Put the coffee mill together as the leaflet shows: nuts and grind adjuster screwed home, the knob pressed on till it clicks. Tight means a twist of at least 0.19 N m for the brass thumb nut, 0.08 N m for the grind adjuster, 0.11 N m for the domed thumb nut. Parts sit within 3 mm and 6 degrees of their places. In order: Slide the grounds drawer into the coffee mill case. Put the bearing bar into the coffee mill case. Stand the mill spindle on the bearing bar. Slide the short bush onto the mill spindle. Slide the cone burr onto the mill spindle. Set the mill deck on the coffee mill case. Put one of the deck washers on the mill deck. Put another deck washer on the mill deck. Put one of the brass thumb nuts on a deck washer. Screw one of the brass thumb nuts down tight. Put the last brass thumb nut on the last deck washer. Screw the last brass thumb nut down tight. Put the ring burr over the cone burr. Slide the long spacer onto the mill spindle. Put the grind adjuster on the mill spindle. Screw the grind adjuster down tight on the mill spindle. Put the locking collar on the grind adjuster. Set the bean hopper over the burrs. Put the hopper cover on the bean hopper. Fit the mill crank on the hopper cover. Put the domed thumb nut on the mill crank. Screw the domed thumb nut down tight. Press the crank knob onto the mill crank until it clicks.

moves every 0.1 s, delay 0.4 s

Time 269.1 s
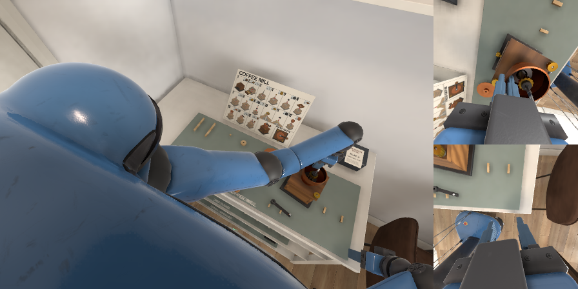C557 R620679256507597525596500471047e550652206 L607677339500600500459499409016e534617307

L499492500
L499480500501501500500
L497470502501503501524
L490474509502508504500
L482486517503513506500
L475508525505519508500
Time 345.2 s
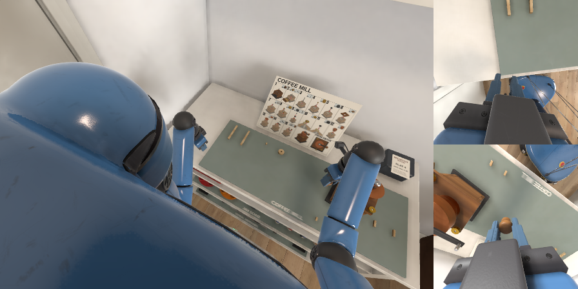C557 R616669320500600501401500483028e577633254 L483679364519596518568500426023e469652279

R521498505501503499500
R510503503
hold
hold
hold
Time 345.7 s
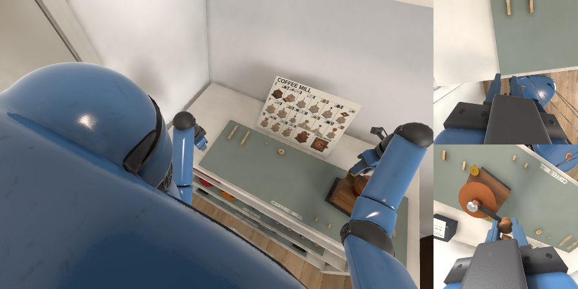C557 R636659325501600501400501490028e590620261 L483679364519596518568500426023e469652279

R499501504499500499500
R499502508498500499500
R499501510498500499500
R499501510499500498500
R499502506
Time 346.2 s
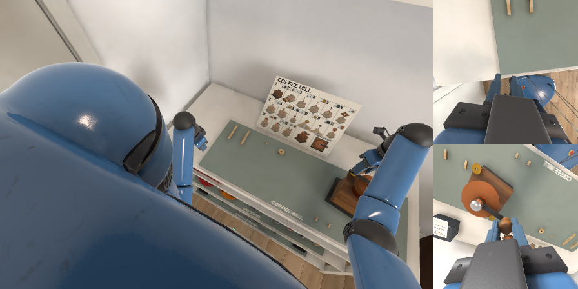C557 R637660326502600501400502491028e590619262 L483679364519596518568500426023e469652279

R500502502
R500504499
R500506499
R499508498
R498508498499500499500
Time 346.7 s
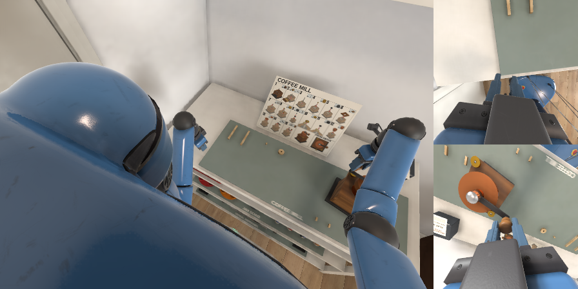C557 R637662330504600499401504491028e590617265 L483679364519596518568500426023e469652279

R498507498498500498500
R498507499497500496500
R498508500496500495500
R499509500496500495500
R500509499496500496500
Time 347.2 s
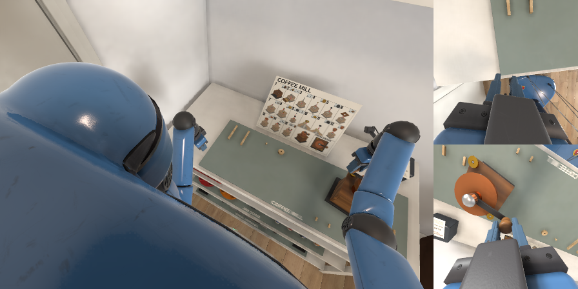C557 R636666329505600498401505491028e588618264 L483679364519596518568500426023e469652279

R501509499497500498500
R501510498498500499500
R501512498498500499500
R501512498
R502512497499500500500
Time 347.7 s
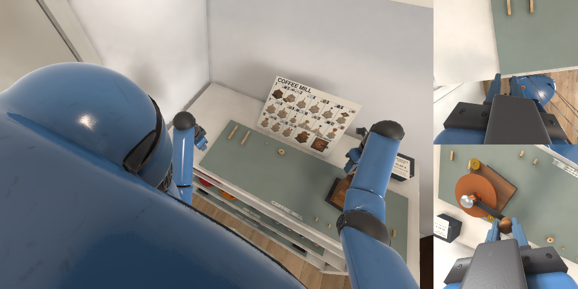C557 R636668330513599492401513490028e587618266 L484679364519596518568500426023e470652279

hold
hold
R502509497
R502506497500500502500
R502502497501500503500
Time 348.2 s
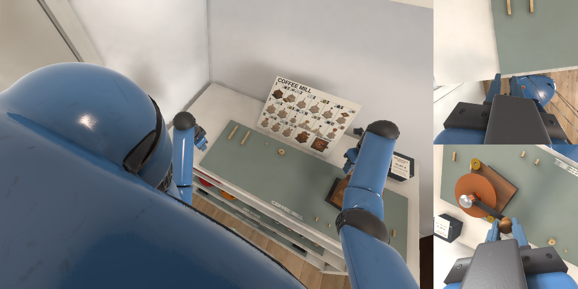C557 R636669330516598491402515490028e587617267 L484679364520596518568500426023e470652279

R501498497503500504500
R501495497504501505500
R502493497505501506500
R502493498505500507500
R501492499505500507500
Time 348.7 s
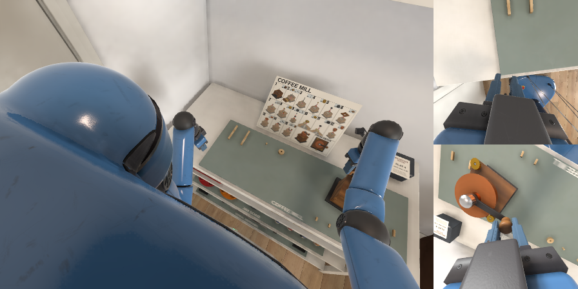C557 R635668329512599494401511490028e587618266 L483679364519596518568500426023e469652279

R501494499505500505500
R501496499503500504500
R500498500501500502500
hold
R499499500
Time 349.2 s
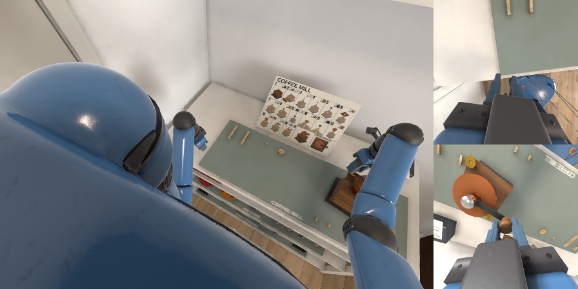C557 R636665329500600503400500491029e590619263 L483678364519596518568500426023e469652279

hold
hold
R500500500
R500501500499500499500
R499502500498500497500
R499503500497500496500
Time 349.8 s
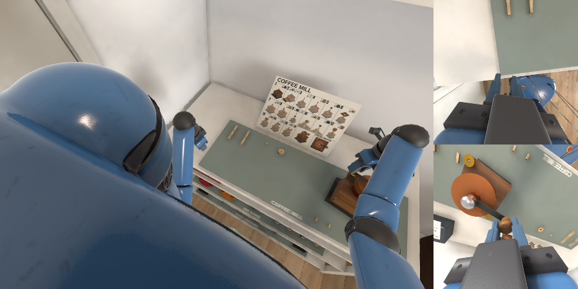C557 R636664328498600504400499491028e590619262 L483679364519596518568500426023e469652279

R499502500
R499501501498500498517
hold
hold
hold
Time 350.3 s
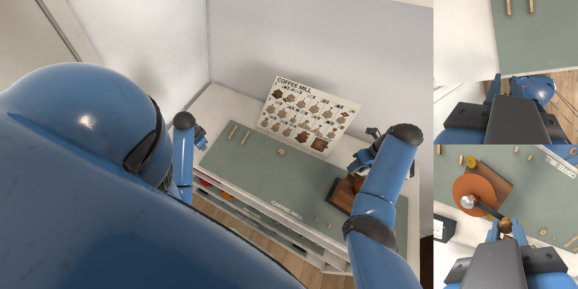C557 R636665329502600501400502491028e589619263 L483679364519596518568500426023e469652279

hold
hold
hold
R500496499
R500491499
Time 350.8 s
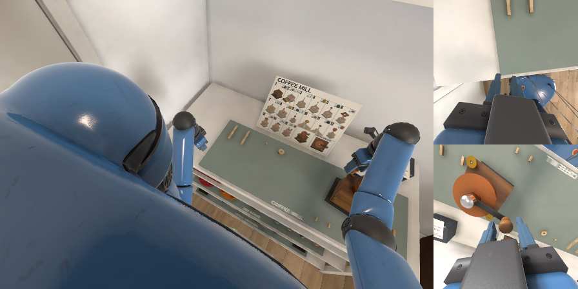C557 R636666329504600499400504491045e589618264 L483679364519596518568500426023e469652279

R503484495
R507480487501500499525
R513483475501500498500
R519489463501500498500
R525494453502500497500
R528497448503500495500
